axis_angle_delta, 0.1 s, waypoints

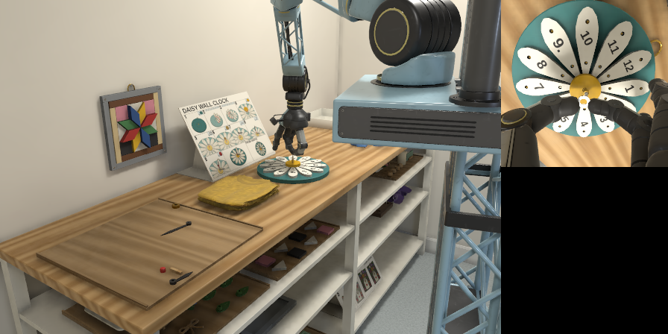R 492 -573 76, 3 -2 -100, 71 -70 4, 11, tips 0 -19 158, 30 102 173, 0 15 160, -30 100 173. Base. Camera 4 1023 583, 37 -87 -32, -93 -38 -3

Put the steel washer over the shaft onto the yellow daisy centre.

position: 0.4 -0.2 -0.2; rotation: -0.25 0.54 0.80 0.5; gripper: 0.0; thumb: 0.0 0.3 -0.1; index: 0.0 0.0 0.0; middle: 0.0 -0.5 -0.3; ring: 0.0 0.0 0.0
base: 0.0 0.0 0.0
